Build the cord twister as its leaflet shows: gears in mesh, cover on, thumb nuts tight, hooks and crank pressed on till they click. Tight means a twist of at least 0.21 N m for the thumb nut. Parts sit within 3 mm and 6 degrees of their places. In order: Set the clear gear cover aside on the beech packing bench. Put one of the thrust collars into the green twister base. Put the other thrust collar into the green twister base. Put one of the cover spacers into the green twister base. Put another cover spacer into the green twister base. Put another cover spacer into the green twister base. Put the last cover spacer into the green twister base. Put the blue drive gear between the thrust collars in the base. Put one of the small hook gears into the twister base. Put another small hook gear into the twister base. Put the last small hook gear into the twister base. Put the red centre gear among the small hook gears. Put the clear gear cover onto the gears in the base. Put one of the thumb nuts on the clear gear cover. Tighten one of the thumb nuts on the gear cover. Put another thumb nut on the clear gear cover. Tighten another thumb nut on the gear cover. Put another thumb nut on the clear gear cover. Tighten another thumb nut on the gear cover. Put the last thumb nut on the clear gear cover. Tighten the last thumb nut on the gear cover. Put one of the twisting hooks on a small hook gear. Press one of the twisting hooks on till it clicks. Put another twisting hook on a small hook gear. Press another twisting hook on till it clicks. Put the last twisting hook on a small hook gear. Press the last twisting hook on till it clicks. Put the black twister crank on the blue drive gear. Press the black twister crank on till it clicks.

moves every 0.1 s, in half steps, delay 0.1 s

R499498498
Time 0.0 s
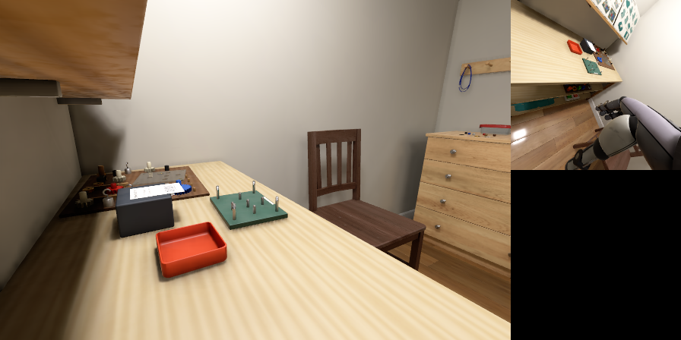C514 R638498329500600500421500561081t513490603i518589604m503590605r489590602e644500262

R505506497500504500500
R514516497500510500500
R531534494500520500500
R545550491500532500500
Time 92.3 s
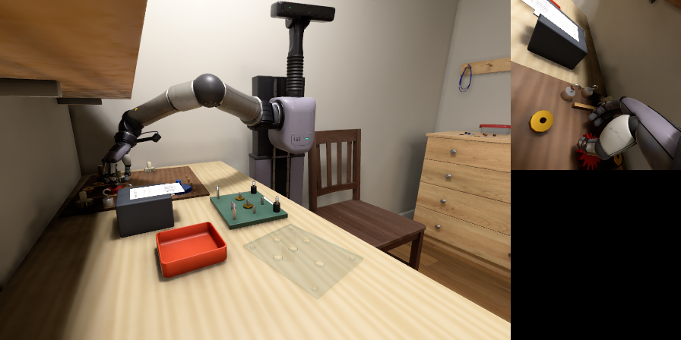C514 R397550425500600500472500404030t513518604i520560605m505561605r492534555e468486427

hold
hold
hold
hold
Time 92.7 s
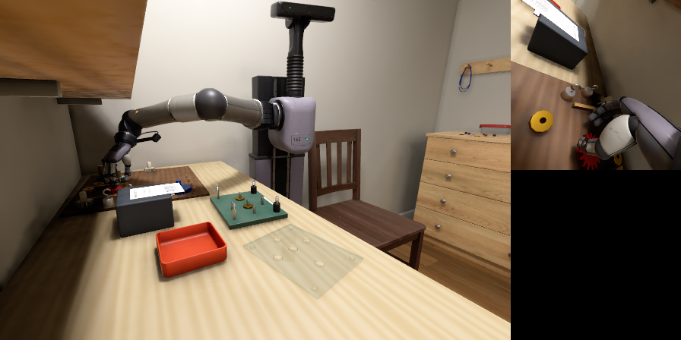C514 R397550425500600500472500404030t513518604i520560605m505561605r492534555e469494425

hold
R486496492
R467492481
R436486466
R413484454
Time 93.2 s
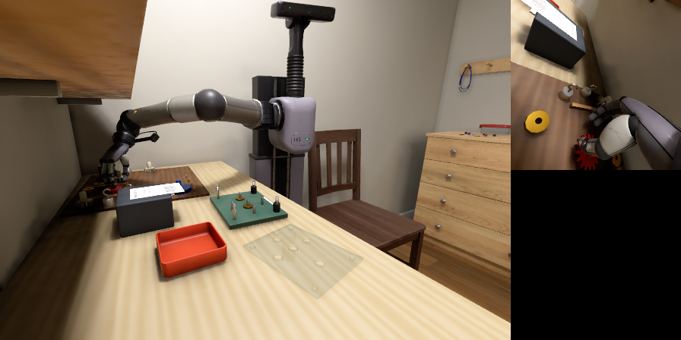C514 R395549424500600500472500404030t513518604i520560605m505561605r492534555e468495425

R405482447
R411484450
R437494464
R461504478
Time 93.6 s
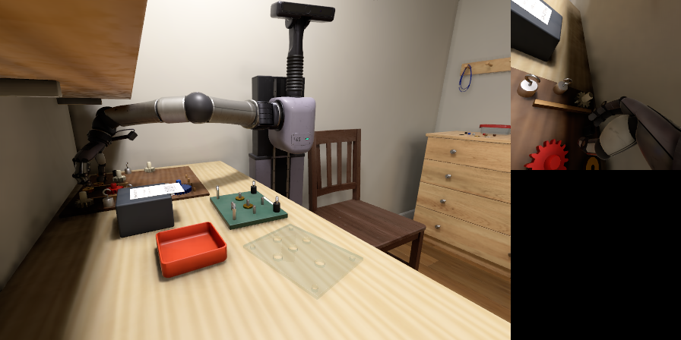C514 R380547416501600501472501404030t513518604i520560605m505561605r492534555e457496433

R483508489
R493506495498502501500
hold
hold
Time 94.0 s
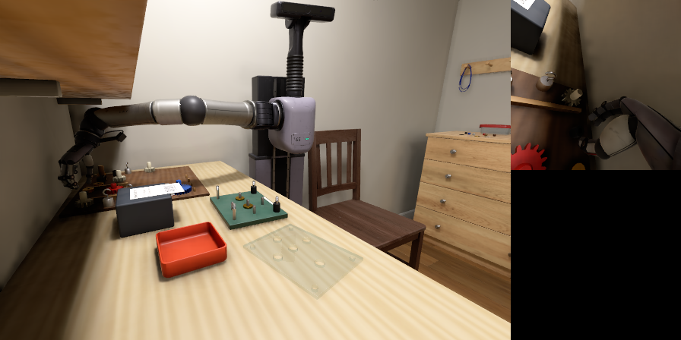C514 R375548413500600500472500404030t513518604i520560605m505561605r492534555e452498437

hold
R504514500
R508530498t500502500i500498500m500497500
R508540498t500504500m500498500
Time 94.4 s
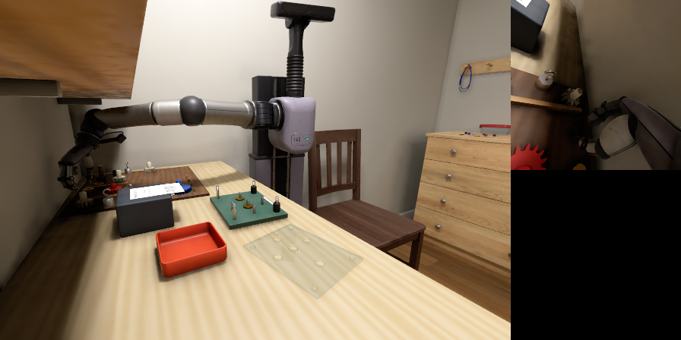C514 R375550413500600500471500404030t513518604i520560605m505561605r492534555e452498437

R506540499t500502500m500498500
R503528501t500503500i500499500m500498500
Rt500499500i500501500m501500500
Rt500499500i499500500
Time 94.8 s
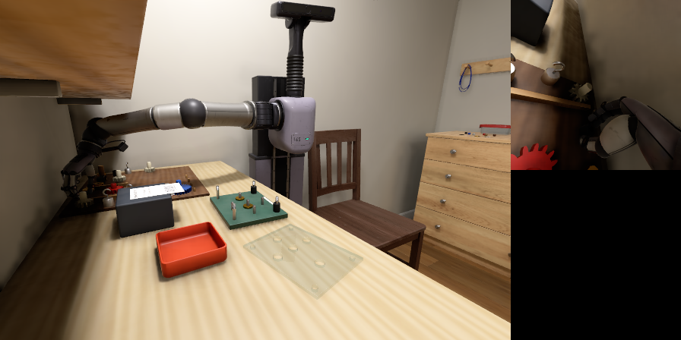C514 R375556413500600500471500404024t513521604i520558605m505558605r492534555e452500437

Rt500503500i500496500m500496500
Rm500495500
R503498501t500504500i500496500m500495500
Rt499504500i500495500m500495500
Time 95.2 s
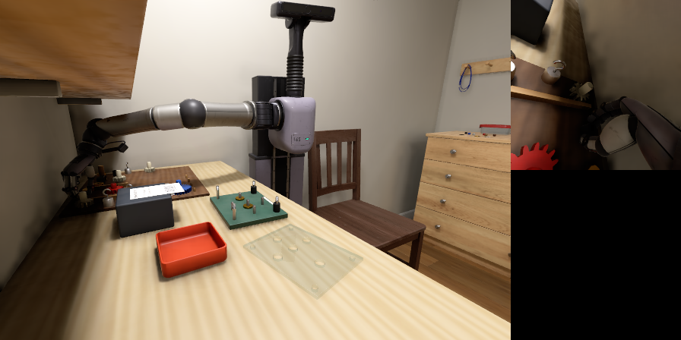C514 R375556413500600500471500404018t513524604i520555605m506554605r492534555e452500437

Rm500495500
Rt500504500i500495500m500495500
Rt500501500i500499500m500499500
Rt501506498i499498499m500498498
Rt501511496i499497498m499496497r500500498
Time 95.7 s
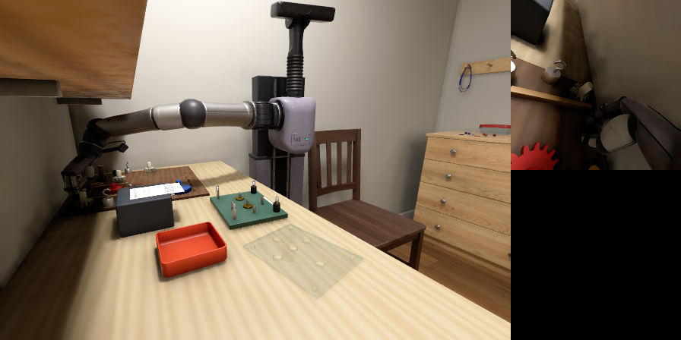C514 R375556413500600500471500404013t512525605i520551606m506550606r492534555e452500437

Rt501512496i499495498m499495497
Rt501510497r500500497
R503498501i499494498
Rr500500498
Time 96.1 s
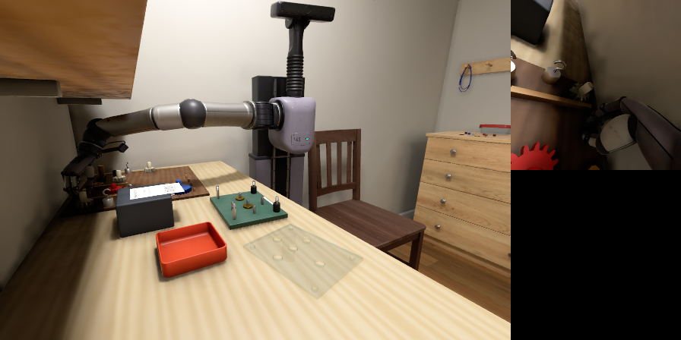C514 R375556413500600500471500404011t513528604i520552605m505550605r492534553e452500437

Rr500500498
hold
Rm500496499r500500498
hold
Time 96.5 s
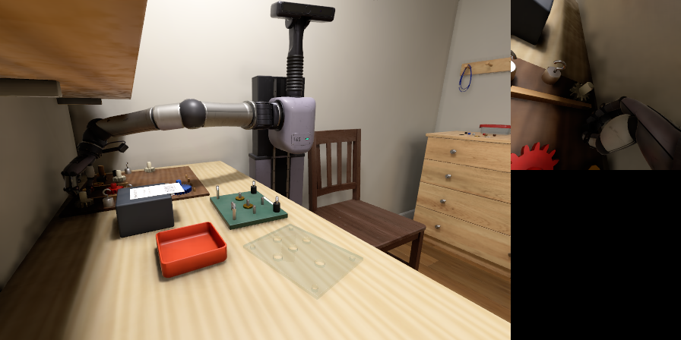C514 R375556413500600500471500404011t513527604i520551605m505550604r492534550e452500437

R503490501r500501498
R503476501
R509468504500498500500
R519468510500496500500
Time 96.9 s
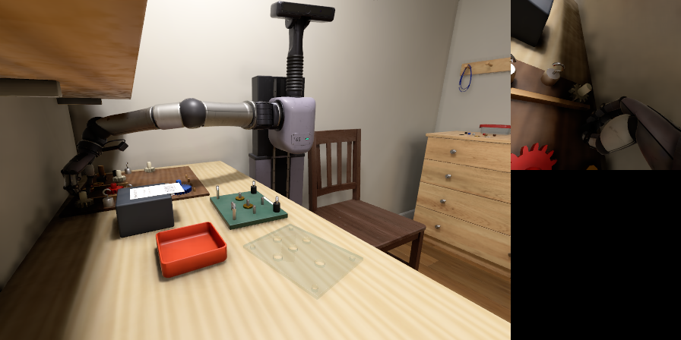C514 R375554413500600500472500404011t513527604i520551605m505550605r492535548e452500437

R542474523500490500500t500509497r500501499
R572476536501482502500
R601474543500474500500
R624470540500468500500
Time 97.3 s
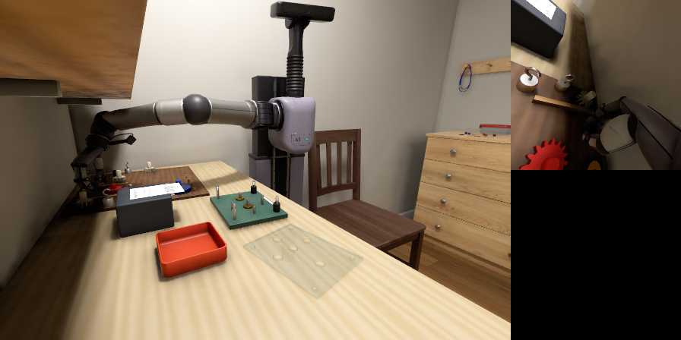C514 R383550417500600500478500403011t512527604i520551605m505550605r492536547e457497433

R638468527500466500500
R645468515500464500500
R647468507502462499500e599470455
R648470504502462499500e599446469
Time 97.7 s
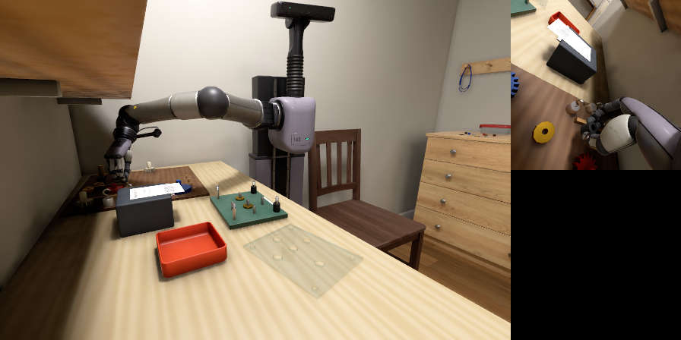C514 R404545421499600499496499400010t512527604i520551605m505550605r492536547e470493424

R649470501501462497500e597420486
R650468503501462497500e599410498
R650466503501460497500e602410508
R649466501502460499500e608422514
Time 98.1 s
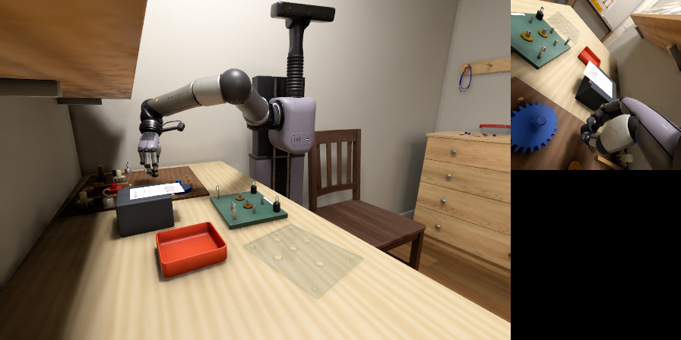C514 R428541421499600499517499401010t512527604i520551605m505550605r492536547e487482420

R647470495502462499500e614426525
R646472484502464499500e620442528
R642476468502468499500
R636482453502472499500
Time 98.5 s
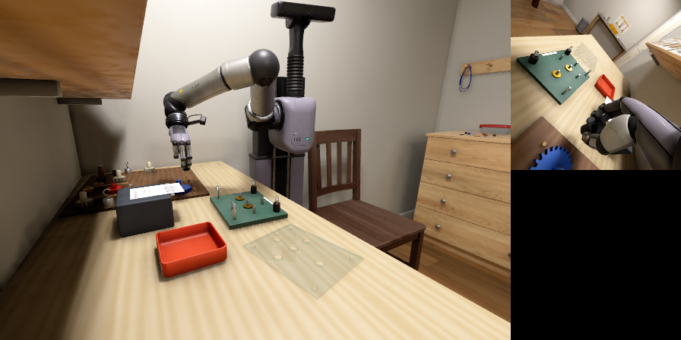C514 R452536420499600499537500407010t512527604i520551605m505550605r492536547e506470423

R621502450502478499500
R595530457501482497500
R564548472
R535548485499494498500
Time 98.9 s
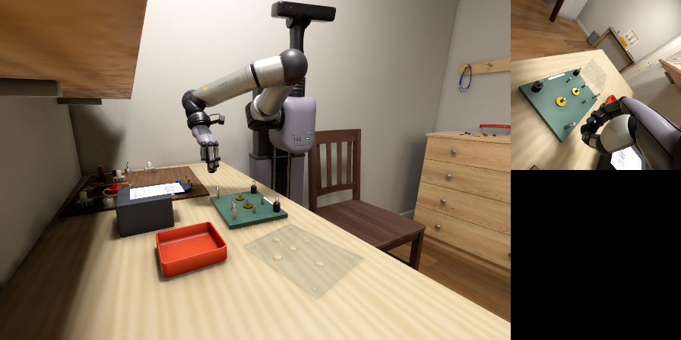C514 R470537412500600500548500412010t512527604i520551605m505550605r492536547e525469427

R516536496
R507522501
R503510501
R502504499
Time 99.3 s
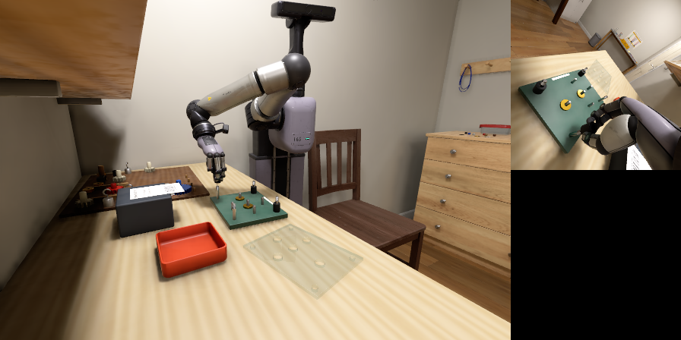C514 R473543411500600500550500413010t512527604i520551605m505550605r492536547e527472426

hold
hold
hold
R501502502
R501506502
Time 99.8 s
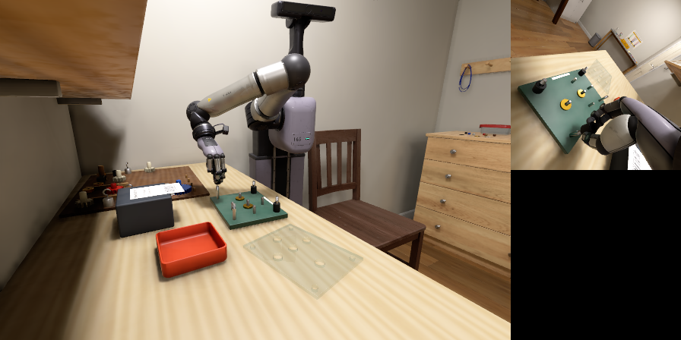C514 R473543411500600500550500413010t512527604i520551605m505550605r492536547e527472426

R498510501
R497510499
R498508501
R501504506
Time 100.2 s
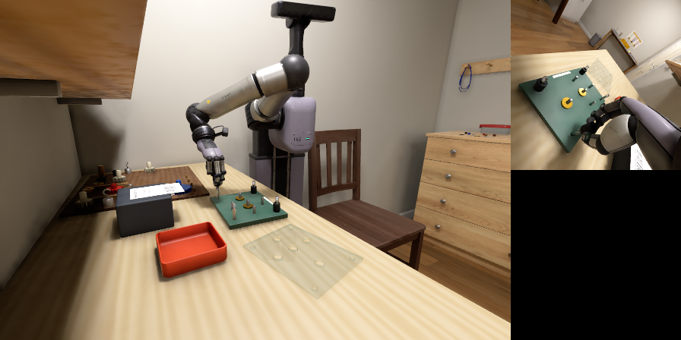C514 R473545410500600500550500413010t512527604i520551605m505550605r492536547e526473425

R506502506
R509500504
R506500499
R504502495
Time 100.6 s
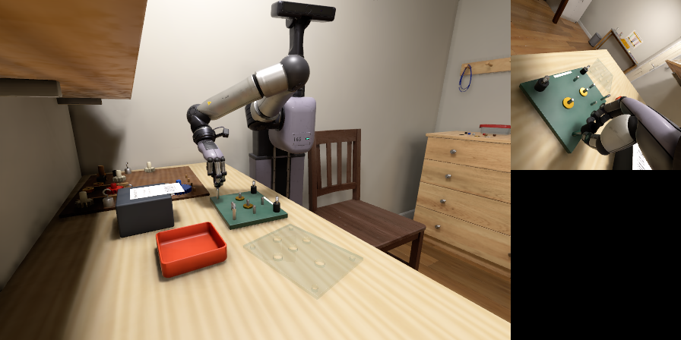C514 R473546411500600500550500413010t512528604i520551605m505550605r492536547e526473425

R503512496
R500524500
R499536503
R499540503e490528485
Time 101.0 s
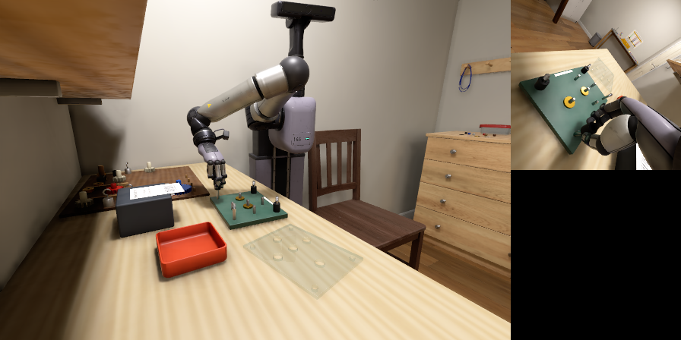C514 R473548410500600500550500413011t512527604i520551605m505550605r492536547e526474425

R500538504
R499530503
R501520502
hold
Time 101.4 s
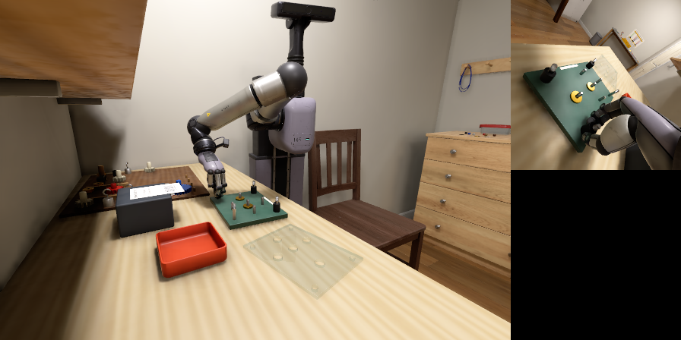C514 R473554410500600500550500413010t512527604i520551605m505550605r492536547e524478423

R502502504
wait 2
R501498502t501507499i499495499
Rt500502500i500498500m500499500
R501496502t500499500i500501500m500501500
R501492502t500498500i500502500m500502500
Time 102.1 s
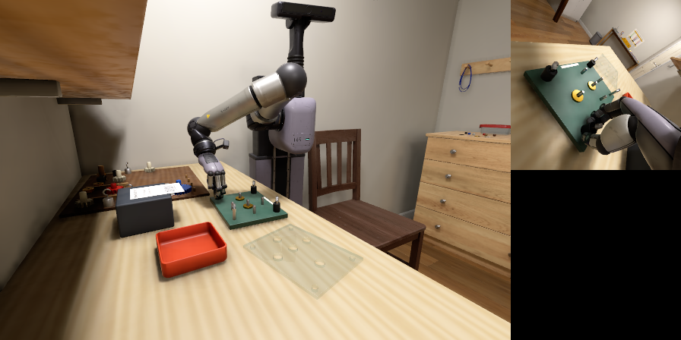C514 R473555411500600500550500413011t512527604i520551605m505550605r492536547e524478422

R501476502t500497500i500503500m500503500
R501454502t500496500i500504500m500504500
R499422503t500498500
R494398506500502500500t501498500i500503500m500504500r500499503
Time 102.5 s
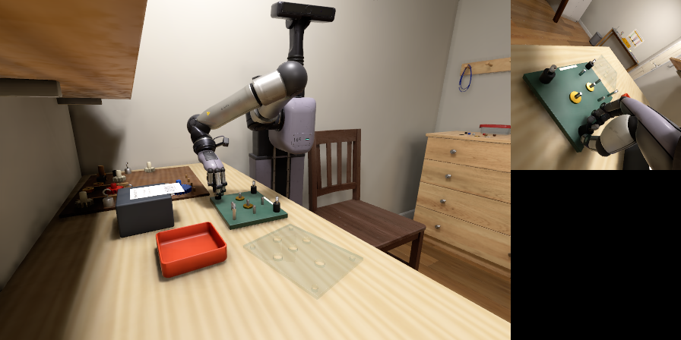C514 R473552411500600500550500413018t511524604i520555605m505554605r492536547e525477423

R477398517500510500500t501496500i500504500m500506500r500499504
R456416528500522500500r500499505
R430450543500532500500i500503500r500499505
R411480553500542500500r500499504
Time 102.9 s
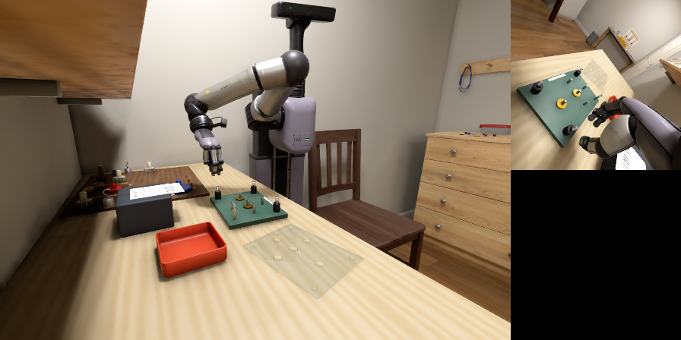C514 R470537413500600500546500411027t512520604i520559605m505560605r492535551e526469428

R399500562500546500500t500499500e413498479
R394508565500550500500
R394510565501550502500
R395510566501550502500m501500500
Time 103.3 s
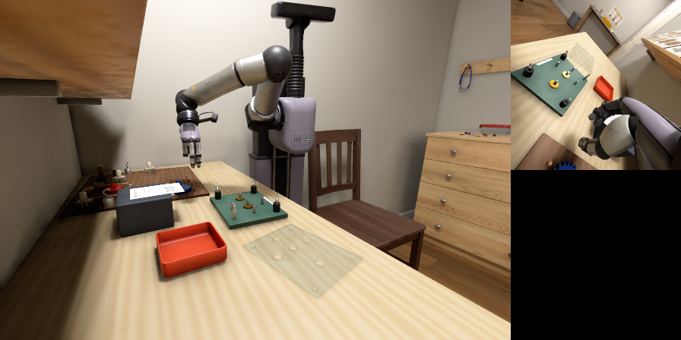C514 R454535421500600499522499403029t512519604i520561605m505561605r492534555e513467425

R395510566501550502500
R392510565501550502500
R392512565500550500500
R392510565500550500500
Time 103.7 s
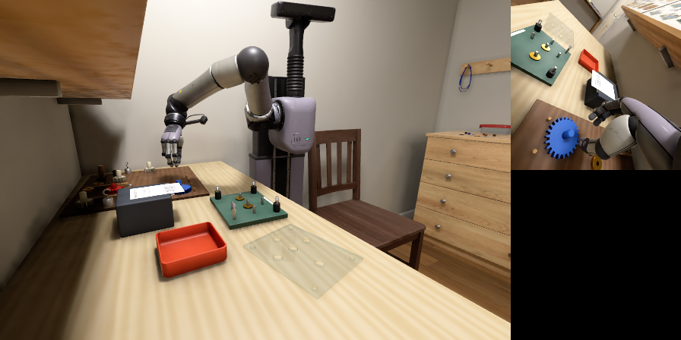C514 R437537432500600500494500400030t512519604i520561605m506561605r492534555e496468425

R394512565500548500500
R394510565501550502500
R394510565501550502500
R394510565501550502500
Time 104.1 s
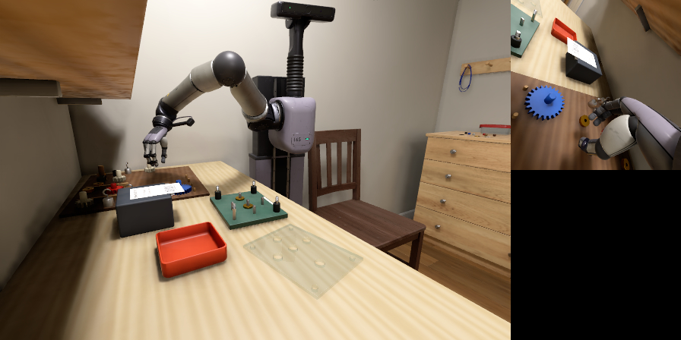C514 R419539442501600500467500406030t512519604i520561605m506561605r492534555e481471427

R394510565501550502500
R394510565499550503500
R394510565499550503500
R394510565499550503500
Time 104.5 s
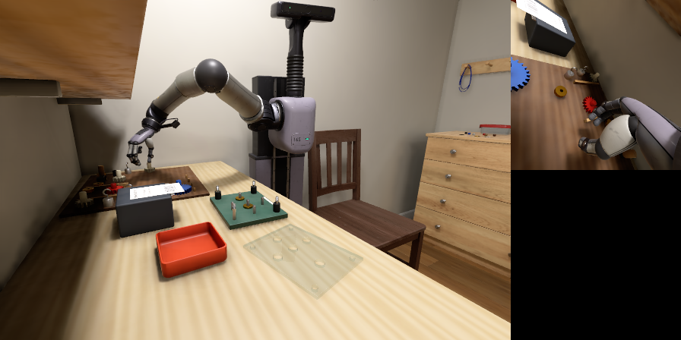C514 R401541453501600500442501419030t512518604i520561605m506561605r492534555e468475432

R395510562501550502500
R395510562501550502500
R395510562501550502500
R395510562499548503500
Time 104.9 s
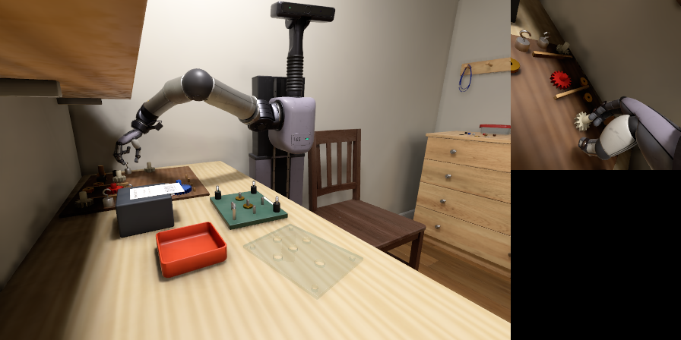C514 R383543464501600500421501438030t512518604i520561605m506561605r492534555e457480438

R402508558499546503500
R415508549499540503500
R441512534499528503500
R465516519501518502500
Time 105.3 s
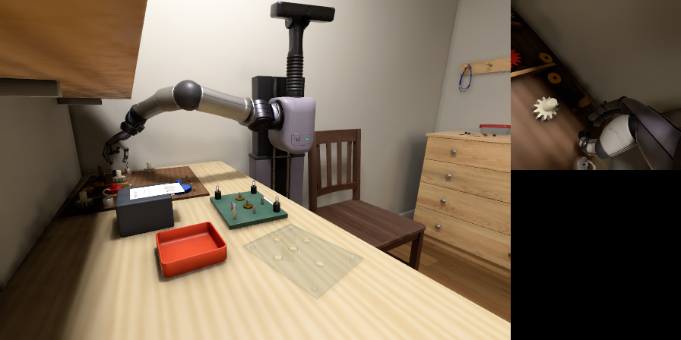C514 R367545473501600500408501461030t512518604i520561605m506561605r492534555e448487445

R484514509
R495510503
hold
hold
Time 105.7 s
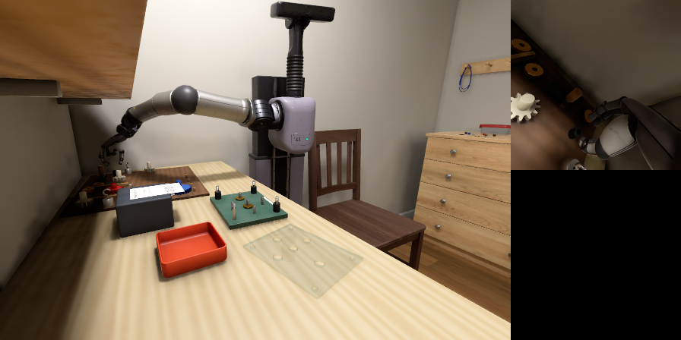C514 R362547476500600500405500468030t512518604i520561605m506561605r492534555e445490448

hold
R502498499
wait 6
R502514495
R503532494t501502500i500497500m500497500
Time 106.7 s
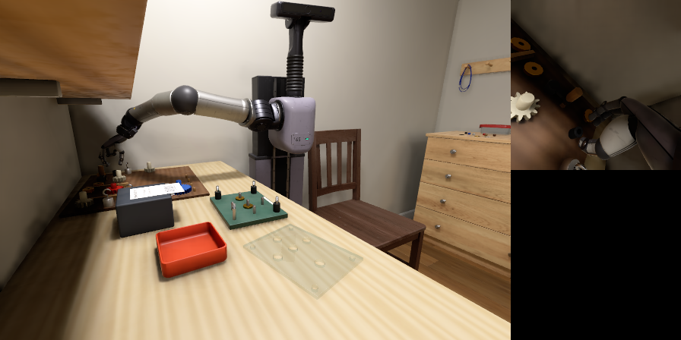C514 R362548476500600500405500468030t512518604i520561605m506561605r492534555e445490448

R503544494t501503500i499498500m500498499
R503544496t500502500i500498500m500498500
R504532498t500502500i500499500m500498500
Rt500499500i500501500m500501500
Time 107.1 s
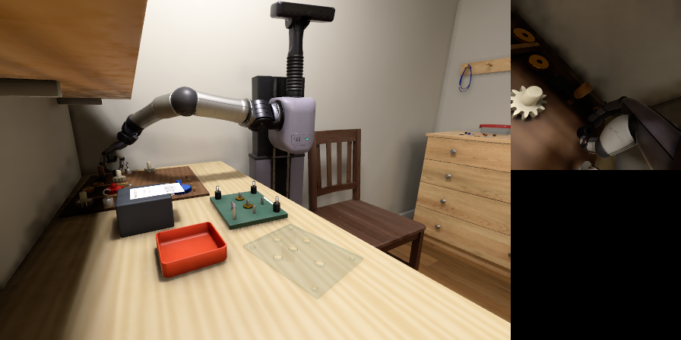C514 R362554475500600500405500468025t513521604i520558605m506558605r492534555e445491449

Rt500499500i500499500m499500500
Rt500503500i500496500m500496500
R502498499
Ri500495500m500495500
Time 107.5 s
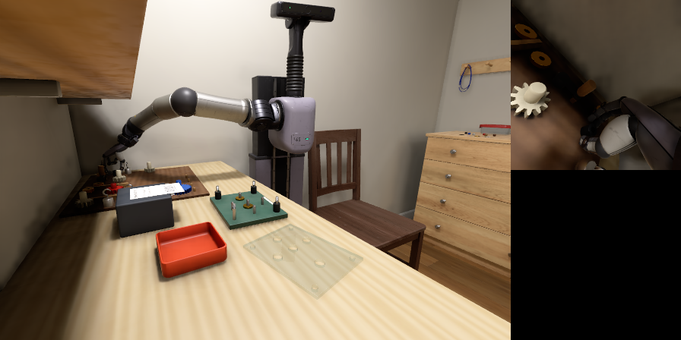C514 R362556475500600500405500468021t513522604i520556605m505556605r492534555e445491449

Rt500503500i500495500m500495500
Rt500503500i500495500m500495500
Rt500503500i500495500m500495500
Rt500498500i500495500m500500499
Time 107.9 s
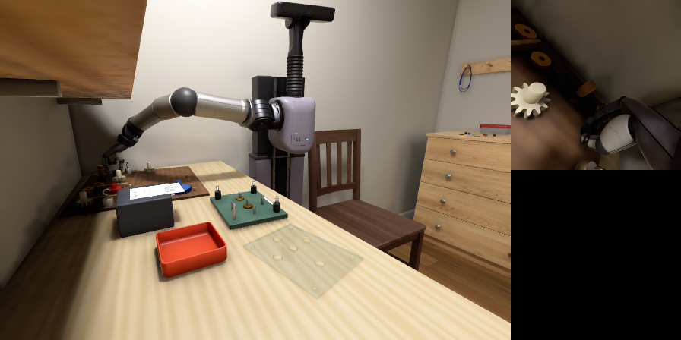C514 R362556475500600500405500468014t513524604i520550605m506551606r492534555e445491449

Ri500494500m500501499
Rt500503499i500499499m500498499
Rt500508498i499498498m500495499
Rr500500498
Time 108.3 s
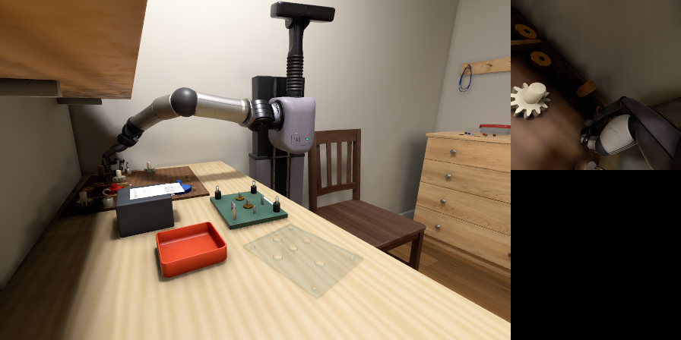C514 R362556475500600500405500468012t513524604i520546605m506550605r492534555e445491449

Rt500508498i499498499
Rm499495498r500500497
hold
Rm499494498r500500498
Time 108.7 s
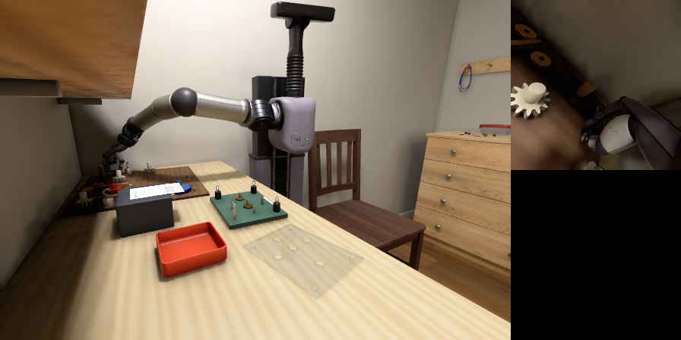C514 R362556475500600500405500468010t513525604i520546604m505550605r492534552e445491449

Rt500508499r500500498
Rt500508498i500497499r500500498
R503488501t500509498r500500498
R503470501m500494497r500501498
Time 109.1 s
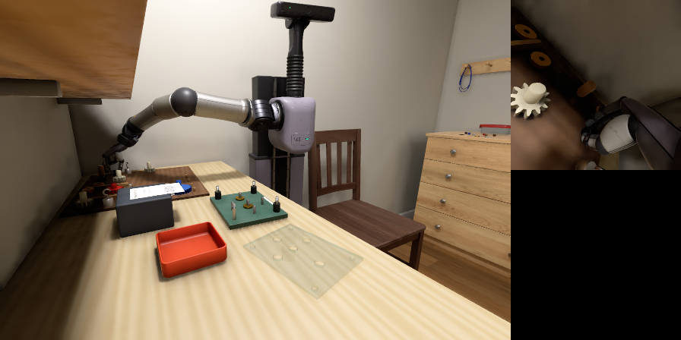C514 R362556475500600500405500468010t513525604i520546604m505550606r492534550e445491449

R505450497
R510432493500496500500m500493497r500501499
R527432478500490500500r500501499
R554450461500478500500t500510498
